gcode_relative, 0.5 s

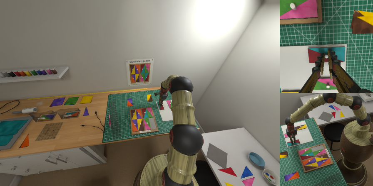R 640 -270 38, -1 1 -100, 99 -16 -1, 10. Base. Camera 58 163 863, 69 -22 -69, -30 -95 0

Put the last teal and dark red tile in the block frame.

G91 G1 X-13.3 Y12.7 Z35.8 A0.0 B0.0 C0.0 S0.3
